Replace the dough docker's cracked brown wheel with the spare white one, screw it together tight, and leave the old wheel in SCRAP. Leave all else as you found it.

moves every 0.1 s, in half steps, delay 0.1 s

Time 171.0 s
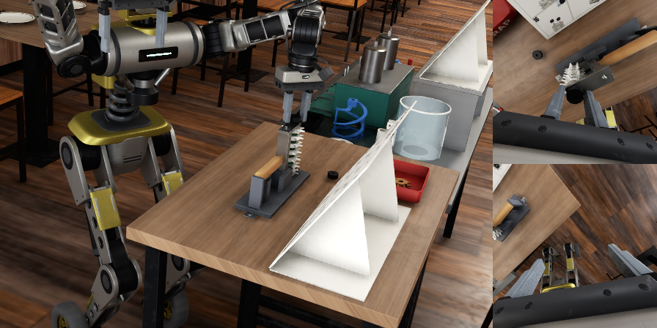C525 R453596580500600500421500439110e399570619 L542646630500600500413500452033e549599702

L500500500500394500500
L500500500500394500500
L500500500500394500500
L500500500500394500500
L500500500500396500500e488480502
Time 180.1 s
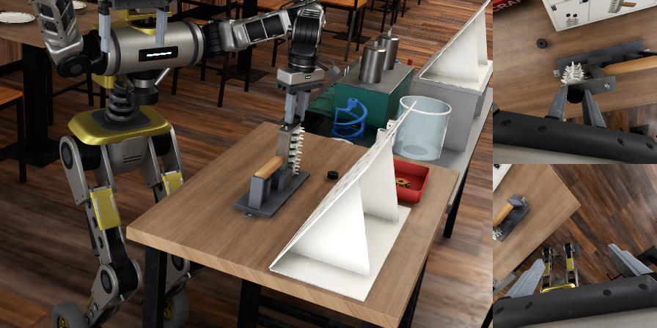C525 R453596580500600500421500439110e399570619 L542646630499600500418500443026e549598702

L500500500500604500500
L500500500498604499500
L500500500498604499500
L498500499500604500500
L500500500500604500500
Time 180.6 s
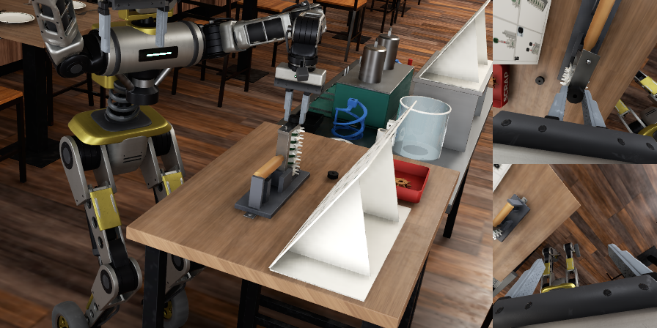C525 R453596580500600500421500439110e399570619 L542646630500600500407500538026e550601701

L500500500500604500500
L500500500500604500500e502506501
L498500499499604502500
L498500499499604502500
L498500499499604502500
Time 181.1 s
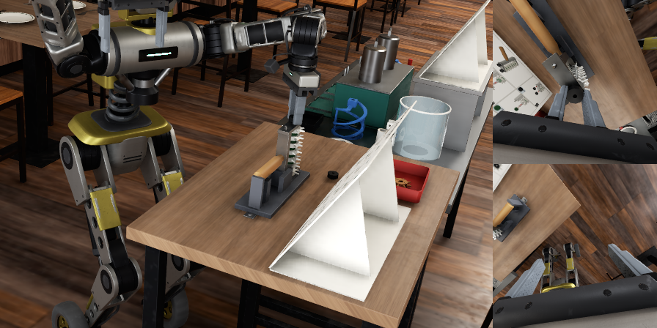C525 R453596580500600500421500439110e399570619 L542646630500600500480500598026e551604700

L497500501499606502500
L497500501500600500500
L499500502500564500500
L499500502500526500500
hold
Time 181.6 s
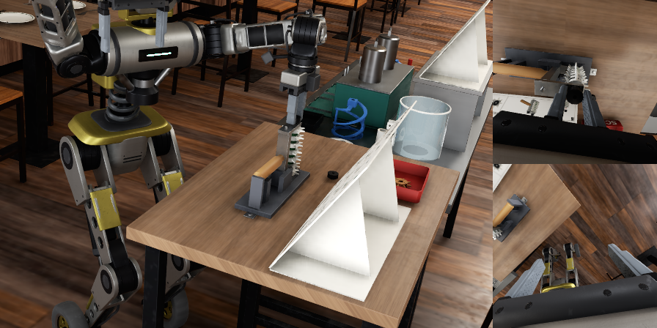C525 R453596580500600500421500439110e399570619 L542646630500600500552500585027e551607700

hold
L500500500500504500515
hold
hold
hold
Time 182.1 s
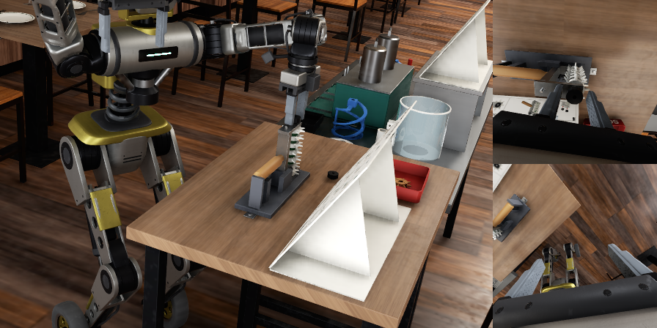C525 R453596580500600500421500439110e399570619 L542646630500600500554500584041e551607700

hold
hold
L500476500500494500500
L504454502500484500500
L519452506500460500500e490470502
L539466510500434500500
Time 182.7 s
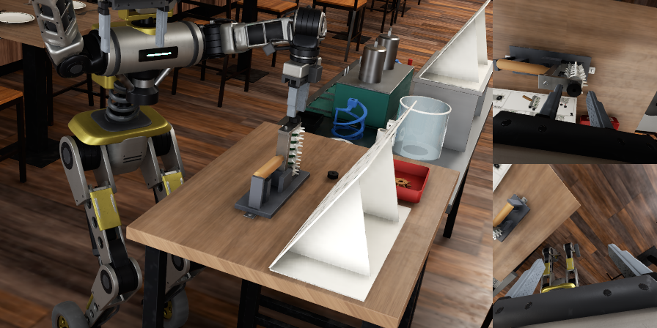C525 R453596580500600500421500439110e399570619 L543640630500600500546500589041e550605700

L571494517500416500500
L597526521500406500500
L601554523500398500500
L588572522500392500500
L561594515500392500500
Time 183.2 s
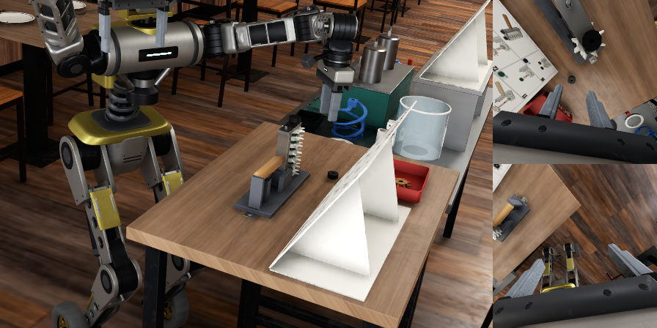C525 R453596580500600500421500439110e399570619 L565645635500600500461500592041e553605704

L536606508500398500500e517536516
L514596504500422500500
L502574501498448499500
L500544500499474497500
L500518500
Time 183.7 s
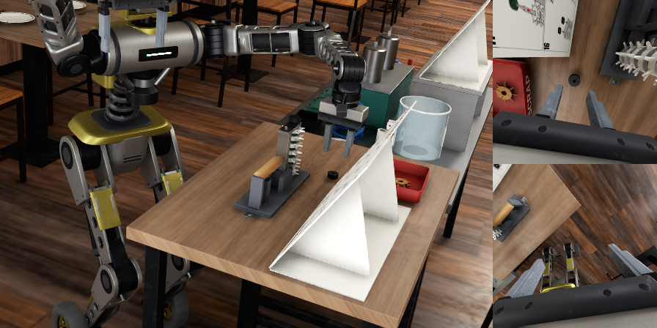C525 R453596580500600500421500439110e399570619 L572669637500600500410500543041e557615708

L500502500500500500500
L500500500
hold
hold
L501526498
L501554498
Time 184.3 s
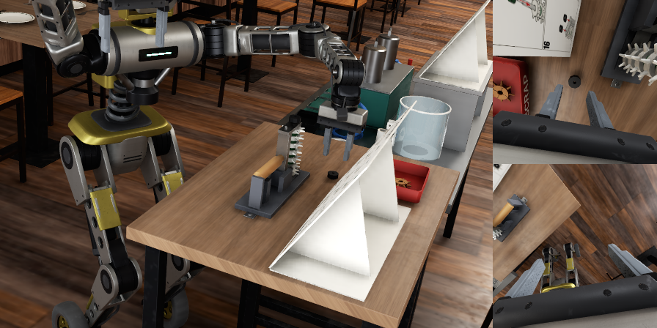C525 R453596580500600500421500439110e399570619 L572670637500600500409500542041e557616708

L500564500
L500556500
L500534500
L500514500
hold
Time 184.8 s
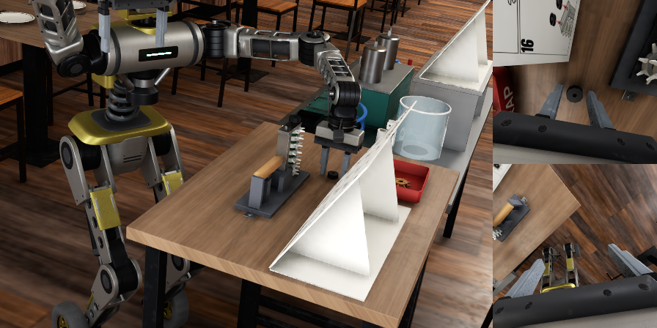C525 R453596580500600500421500439110e399570619 L572684637500600500409500542041e558622708

hold
L500500500500500500472
hold
hold
hold
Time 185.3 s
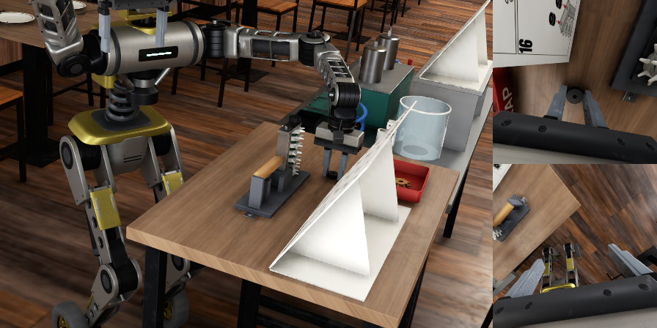C525 R453596580500600500421500439110e399570619 L572684637500600500409500542026e558622708

hold
hold
L500480500500490500500
L500456500500476500500
L500430500500444500500
L500412500500414500500
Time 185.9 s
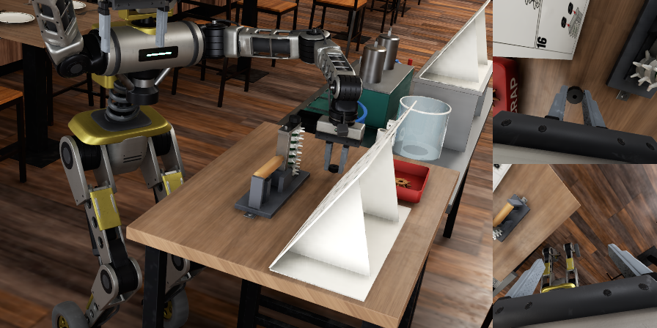C525 R453596580500600500421500439110e399570619 L572677637500600500404500528025e558620708

L498402499500400500500
L496402498502396501500e482448490
L490410494502394501500
L482418486500394500500
L469430476500394500500
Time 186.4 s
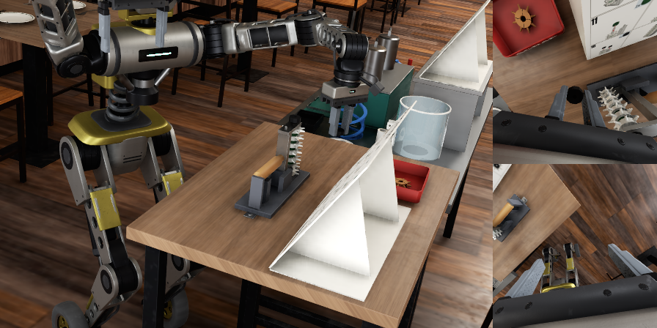C525 R453596580500600500421500439110e399570619 L570652636500600500422500437025e554607706

L457440469500394500500
L444452459500394500500
L434460451500394500500
L427468446500392500500
L424472444500394500500
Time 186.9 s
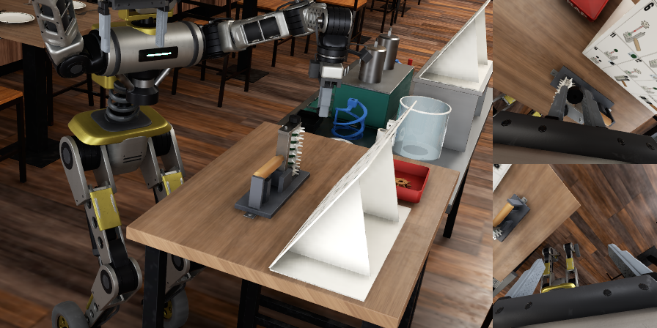C525 R453596580500600500421500439110e399570619 L556637625500600500512500401025e546599696

L431484452499400502500
L445496460499408502500e460486466
L468516473500420500500
L482530486500434500500
L493528495499460502500
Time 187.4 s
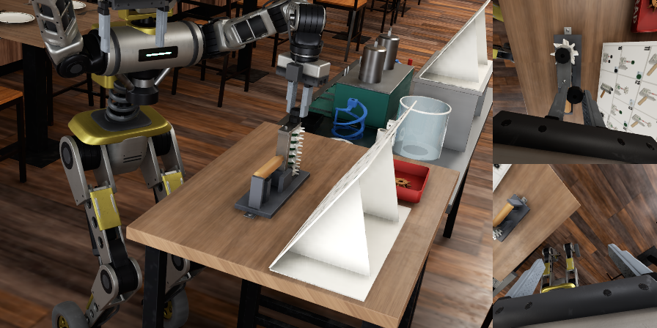C525 R453596580500600500421500439110e399570619 L541637614500600500583500444025e534595685

L500512500500484500500
L500502500500496500500
hold
hold
hold
L492502508500490500500
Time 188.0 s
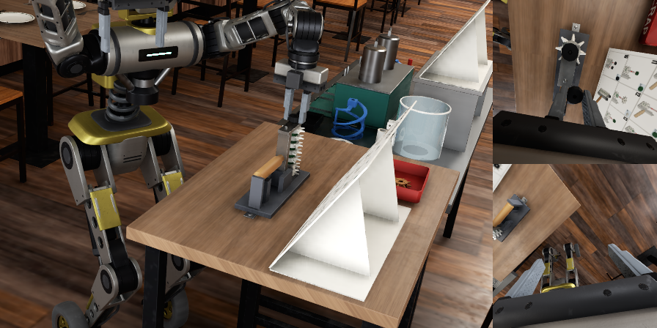C525 R453596580500600500421500439110e399570619 L541639614500600500589500455025e535596685

L487504514500478500500
L487506514500478500500
L488506512500482500500
L490506509500484500500
L492506508500488500500
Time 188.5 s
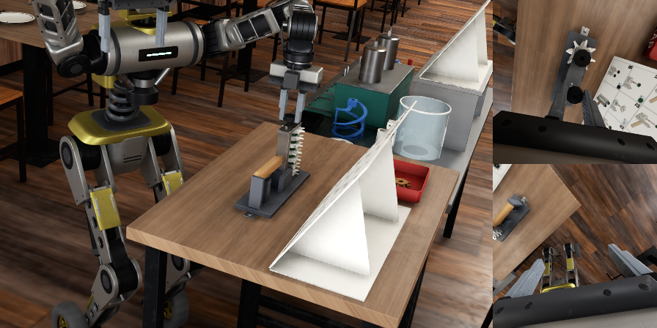C525 R453596580500600500421500439110e399570619 L538641617500600500595500469025e537594689

L496506505500492500500
L498508504
L499514502
L500518500
L501514498
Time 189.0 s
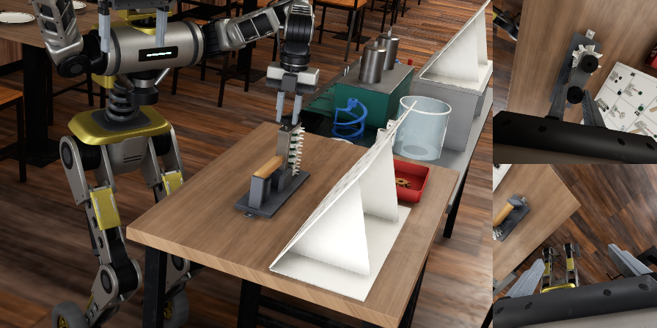C525 R453596580500600500421500439110e399570619 L537643618500600500597500476025e539594690

L500508500500506500500
L500504500500544500500
L500502500500586500500
L500502500500604500500
L500502500500608500500
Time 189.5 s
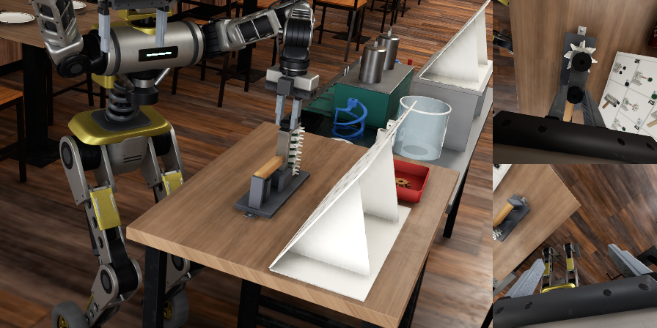C525 R453596580500600500421500439110e399570619 L537645618500600500584500445025e540596690

L500502500500610500500
L500502500500608500500
L499502502500608500500
L499502502499608502500
L500502500499608502500
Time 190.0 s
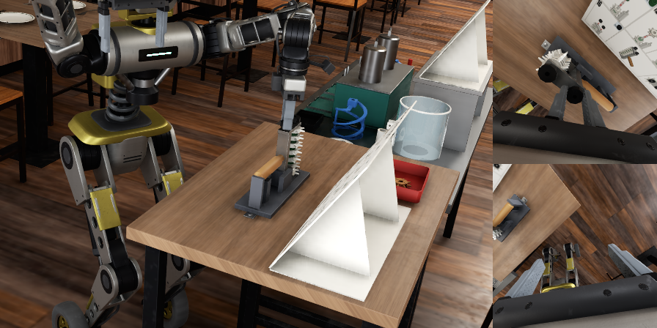C525 R453596580500600500421500439110e399570619 L537645618500600500496500400025e541599689

L500502500500608500500
L499502502500608500500
L499502502500608500500
L499502502502608501500
L501502503502608501500e502504501
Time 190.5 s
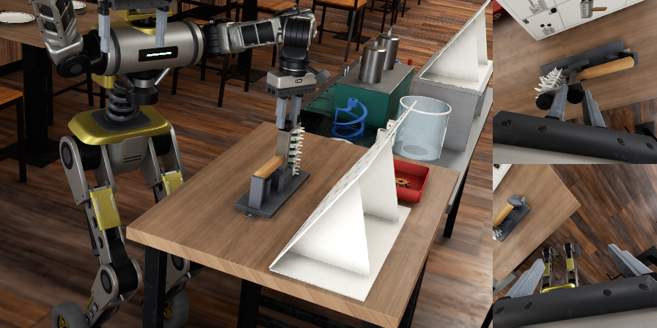C525 R453596580500600500421500439110e399570619 L537645618501600500412500452025e543603689

L501502503499608502500
L501502503500608500500
L499502502502608501500
L499502502502608501500
L501502503500608500500
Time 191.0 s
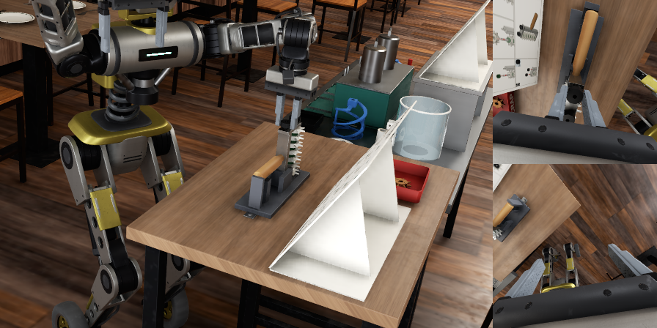C525 R453596580500600500421500439110e399570619 L537645618500600500413500550025e543605688

L501502503500608500500
L501502503500608500500
L502502501500608500500
L502502501500608500500
L502502501500608500500
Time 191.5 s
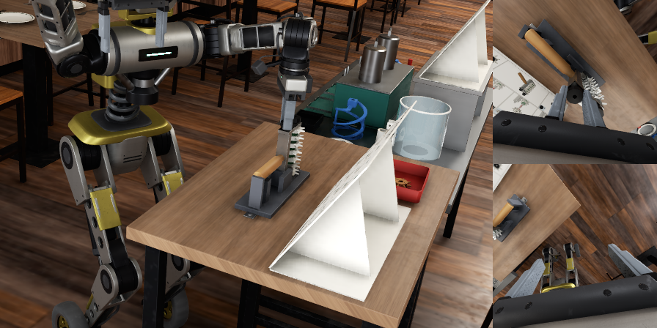C525 R453596580500600500421500439110e399570619 L537645618500600500498500600025e544607688

L502502501500608500500
L502502501500608500500
L500502500500608500500
L500502500500600500500
L500502500500562500500
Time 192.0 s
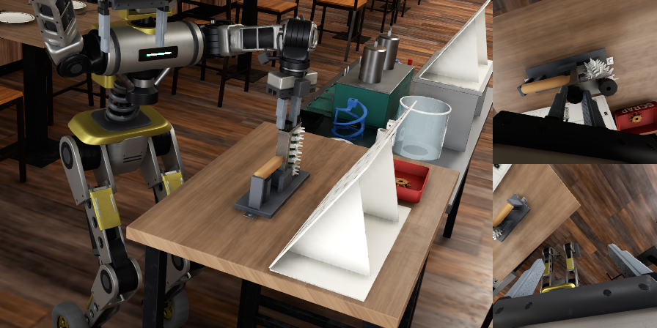C525 R453596580500600500421500439110e399570619 L537645618500600500585500553025e544609687

L500502500500522500500
hold
hold
L500502500500500500510
L500502500500500500507
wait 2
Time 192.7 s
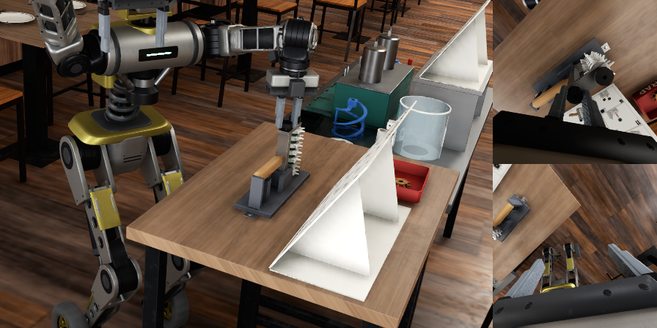C525 R453596580500600500421500439110e399570619 L537645618500600500596500527025e544610687

hold
hold
L500498500500492500500
L500498500500454500500e498490504
L500500500500416500500
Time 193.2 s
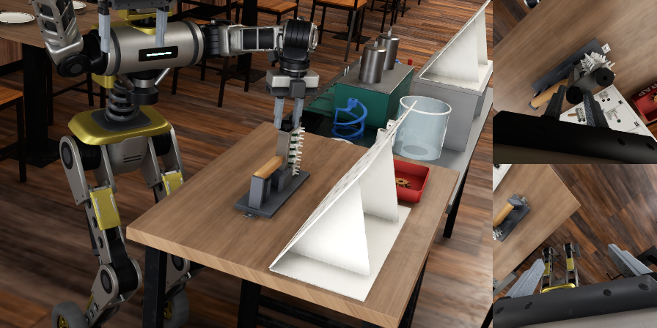C525 R453596580500600500421500439110e399570619 L537645618500600500594500534032e544610687

L500500500500398500500
L500500500500394500500
L500500500500394500500
L500500500500394500500
L500500500500394500500
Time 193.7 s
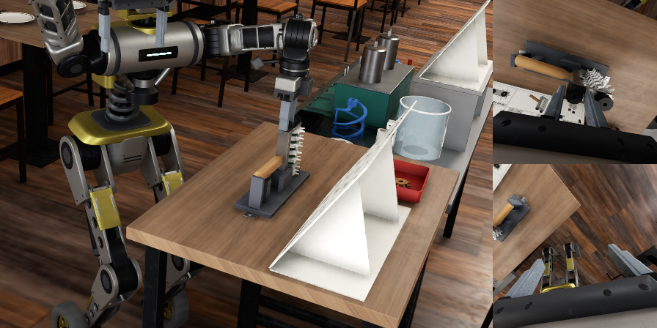C525 R453596580500600500421500439110e399570619 L537645618500600500525500597032e544608688

L500498500500394500500
L500498500500394500500
L500500500500394500500e498488506
L500502500500394500500
L500500500500394500500
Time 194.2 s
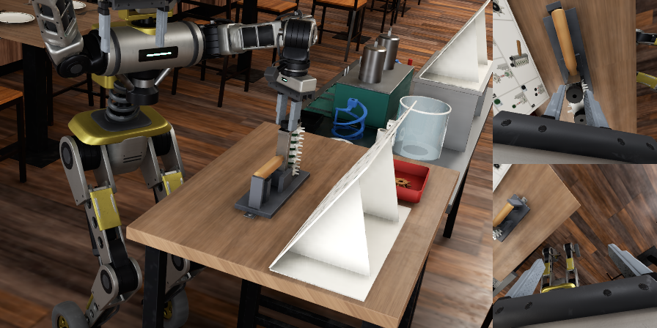C525 R453596580500600500421500439110e399570619 L537645618500600500431500572032e543606688

L500500500500394500500
L500500500500394500500
L500500500500394500500
L500500500500394500500
L500500500500394500500
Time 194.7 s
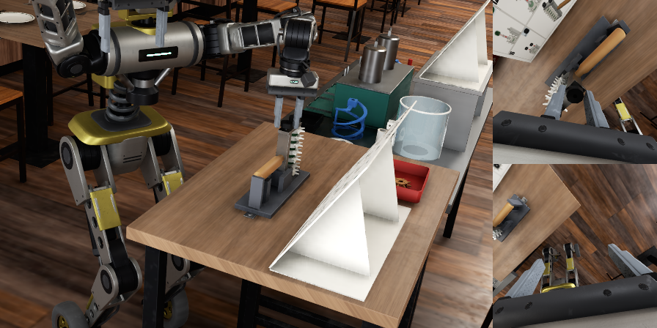C525 R453596580500600500421500439110e399570619 L537645618500600500402500480032e543604689

L500500500500394500500
L500500500500394500500e495484502
L500500500500394500500
L500498500500394500500
L500500500500396500500
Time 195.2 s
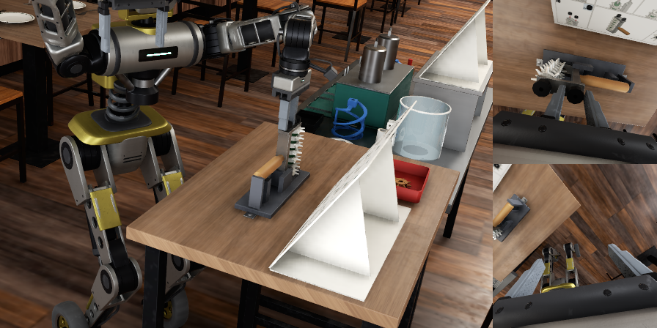C525 R453596580500600500421500439110e399570619 L537645618500600500465500406032e542601689

L500500500500396500500
L500500500500394500500
L500500500500394500500
L500500500500394500500
L498500499500394500500
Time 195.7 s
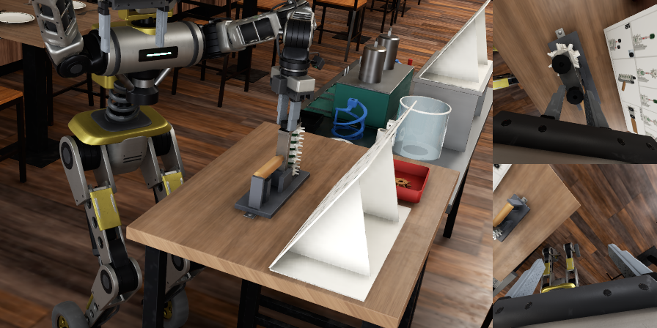C525 R453596580500600500421500439110e399570619 L537645618500600500560500420032e541598690

L500500500499402502500
L500500500499438502500
hold
hold
L500500500500500500481
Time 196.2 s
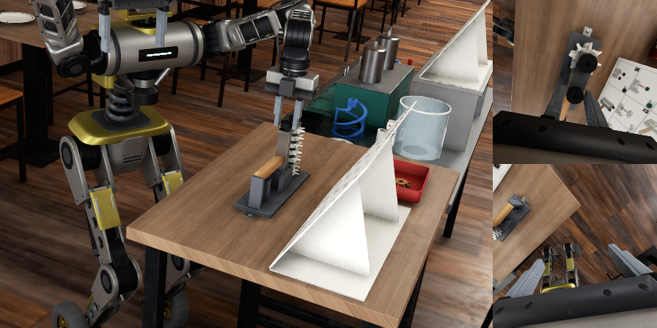C525 R453596580500600500421500439110e399570619 L537645618500600499594500466032e540596690

hold
hold
hold
L500500500502508501500
L500500500500546500500e500500500
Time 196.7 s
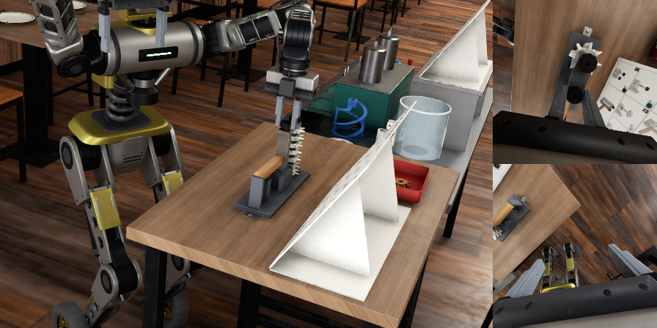C525 R453596580500600500421500439110e399570619 L537645618500600500594500466025e540596690

L499500502500586500500
L499500502501602498500
L500500500501604498500
L502500501500606500500
L502500501500606500500
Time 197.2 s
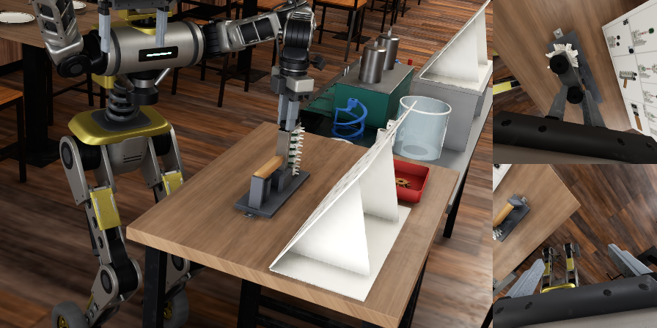C525 R453596580500600500421500439110e399570619 L537645618500600500538500407025e541598690

L500500500500606500500
L499500502500606500500
L499500502500606500500
L499500502500606500500
L500500500500606500500
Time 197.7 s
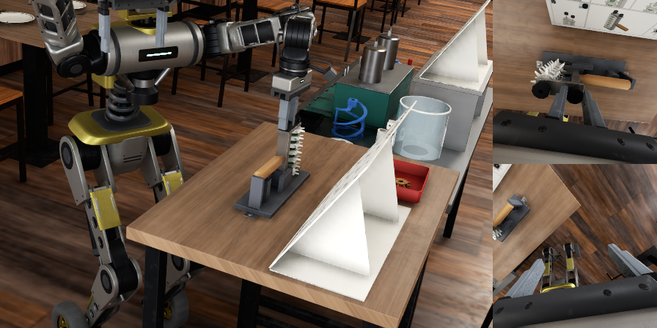C525 R453596580500600500421500439110e399570619 L537645618500600500442500419025e542602689

L500500500500606500500
L500500500500606500500
L499500502500606500500e503502503
L501500503499606502500
L501500503499606502500
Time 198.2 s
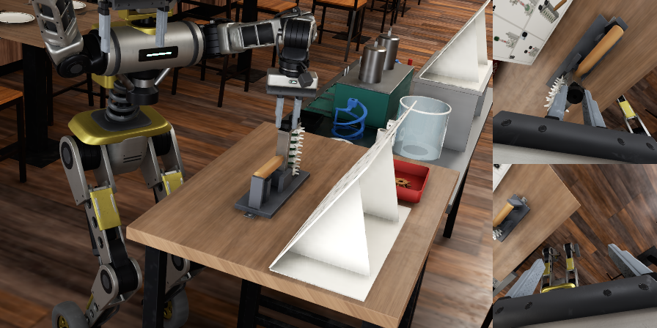C525 R453596580500600500421500439110e399570619 L537645618500600500400500506025e543604688

L500500500500606500500
L500502500500606500500
L500500500500606500500
L499500502499606502500
L499500502499606502500
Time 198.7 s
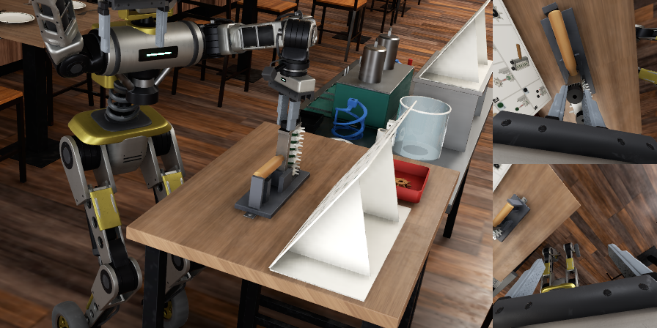C525 R453596580500600500421500439110e399570619 L537645618500600500452500588025e543606688

L499500502500606500500
L500500500500606500500
L500500500502606501500
L499500502502606501500
L499500502500606500500
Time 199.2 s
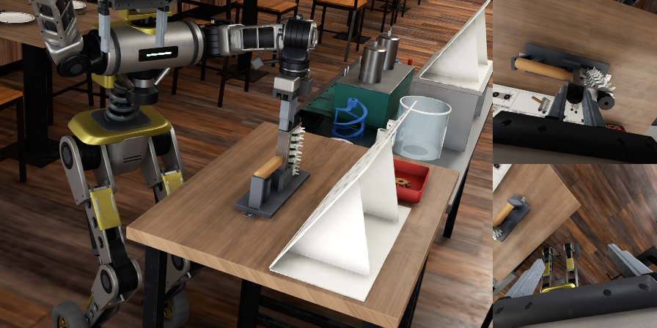C525 R453596580500600500421500439110e399570619 L537645618500600500549500587025e544608687

L499500502500606500500
L499500502502600501510
L500500500502562501507
L500500500500522500500
hold
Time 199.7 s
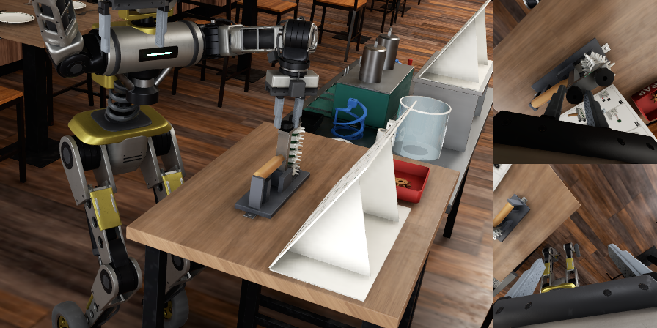C525 R453596580500600500421500439110e399570619 L537645618500600500596500528032e544610687

hold
hold
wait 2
L500500500500454500500e497490501
L500500500500410500500
L500500500500396500500
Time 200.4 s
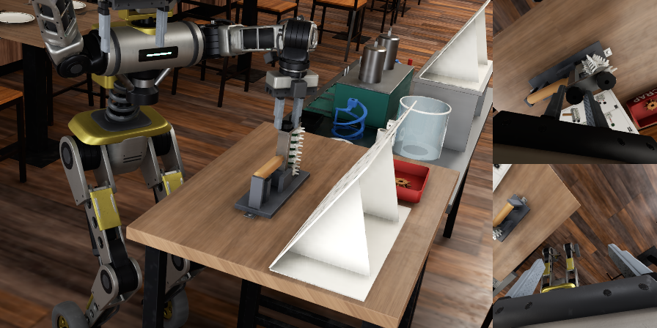C525 R453596580500600500421500439110e399570619 L537645618500600500587500549032e544609687

L500500500500394500500
L500500500500394500500
L500500500499394502500
L500500500499394502500
L500500500500394500500
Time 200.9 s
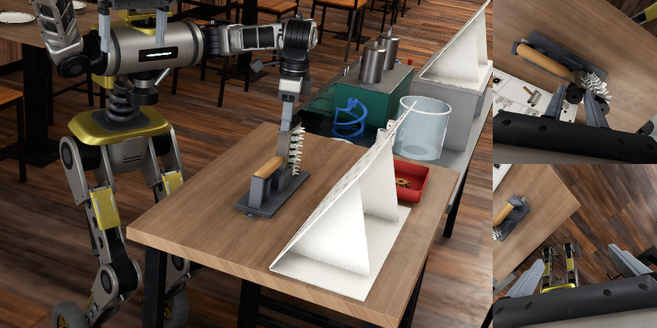C525 R453596580500600500421500439110e399570619 L537646618499600500505500600032e544608688

L500500500500394500500
L500500500500394500500
L502500501500394500500e497486501
L500500500500394500500
L498498499500394500500
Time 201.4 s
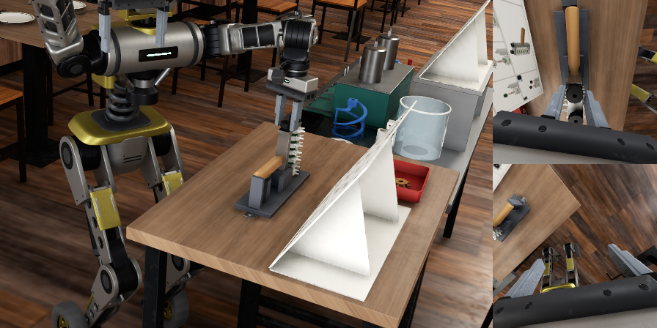C525 R453596580500600500421500439110e399570619 L537646618500600500418500557032e544606688

L500500500500394500500
L500500500500394500500
L500500500500394500500
L500500500500394500500
L500500500500394500500
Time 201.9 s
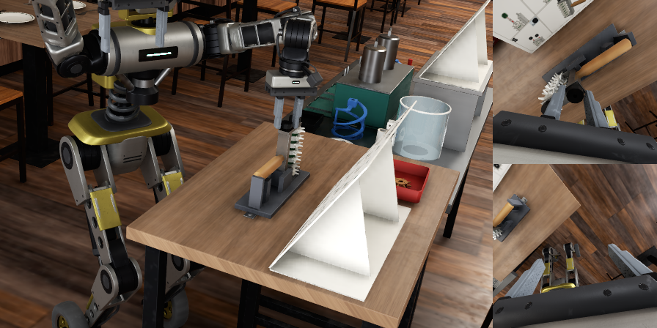C525 R453596580500600500421500439110e399570619 L537645618500600500408500461032e543603689

L500500500500394500500
L500500500500394500500e495486502
L500500500500394500500
L500500500500394500500
L500500500500394500500
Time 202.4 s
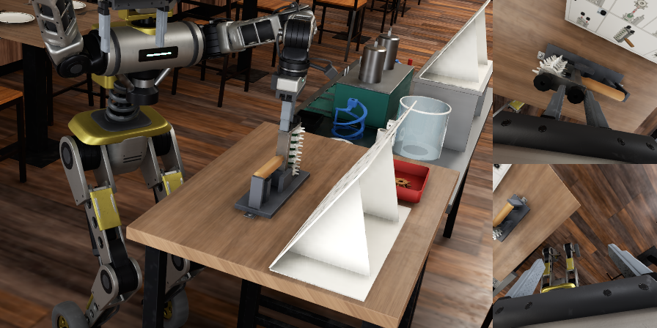C525 R453596580500600500421500439110e399570619 L537645618500600500484500401032e542600689

L500500500500396500500
L500500500500396500500
L500500500500394500500
L500500500499394502500e492482503
L500500500500402500500
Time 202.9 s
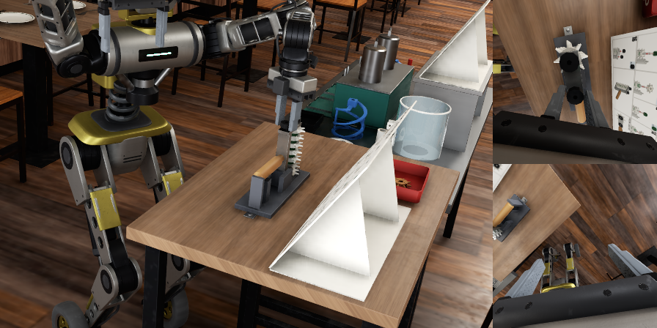C525 R453596580500600500421500439110e399570619 L537646618500600500575500434032e541598690

L500498500500438500500
hold
hold
L500500500500500500481
hold
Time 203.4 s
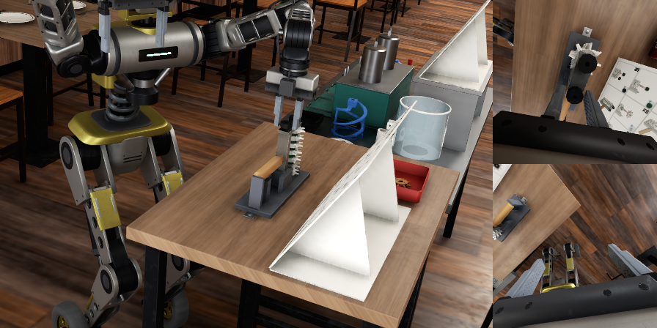C525 R453596580500600500421500439110e399570619 L537645618500600500594500466032e539595690

hold
hold
L500502500500508500500
L500502500500546500500
L500502500500584500500
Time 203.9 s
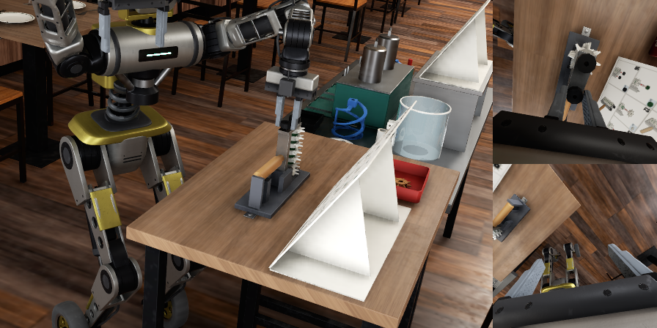C525 R453596580500600500421500439110e399570619 L537645618500600500591500460026e540596690

L500502500500602500500
L500502500500606500500
L500502500500606500500
L499502502500606500500
L499502502500606500500
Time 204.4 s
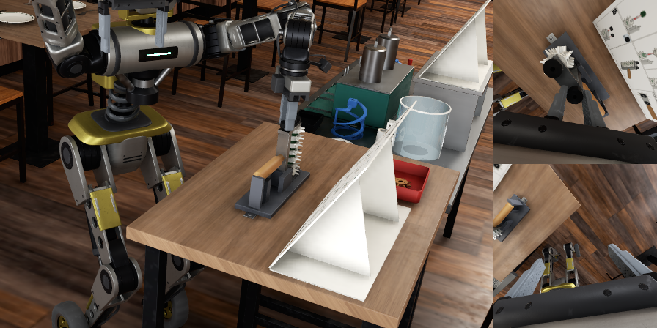C525 R453596580500600500421500439110e399570619 L537645618500600500519500402026e541599689

L499502502500606500500
L499502502500606500500
L499502502500606500500
L499502502500608500500
L501502503502608501500
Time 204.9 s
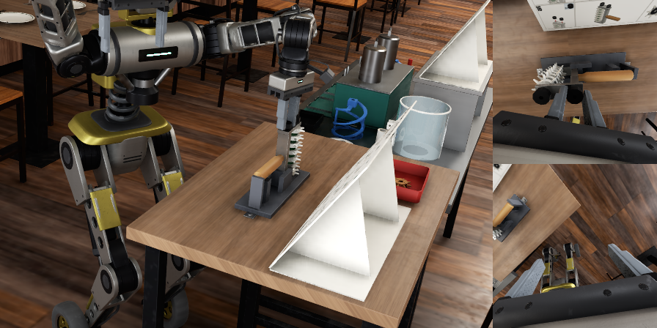C525 R453596580500600500421500439110e399570619 L537645618500600500427500432026e542602689

L502502501502606501500
L501502503500606500500
L501502503500606500500
L501502503500606500500e503504499
L502502501502606501500
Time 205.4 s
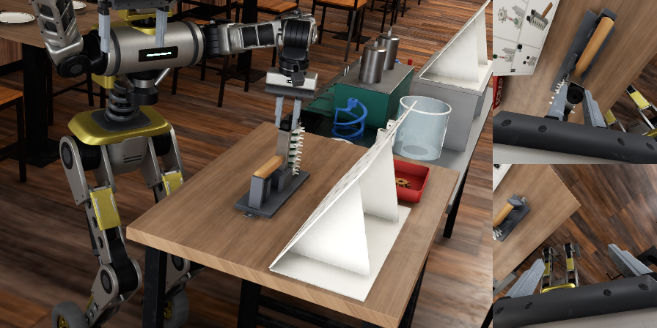C525 R453596580500600500421500439110e399570619 L537645618500600500404500526026e543605688

L502502501500606500500
L501502503500606500500
L501502503500606500500
L502502501500606500500
L502502501500606500500
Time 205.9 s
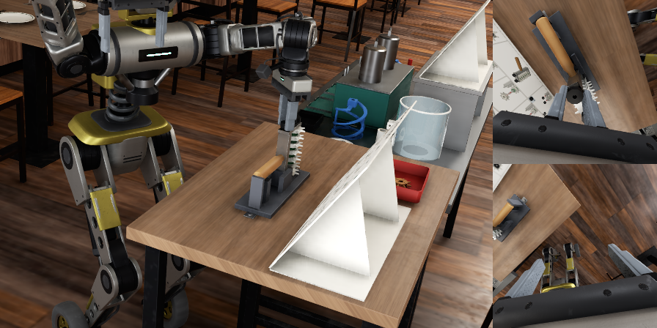C525 R453596580500600500421500439110e399570619 L537645618500600500471500596026e544607688

L502502501500604500500
L502502501500604500500
L502502501500606500500
L502502501500606500500
L502502501500606500500
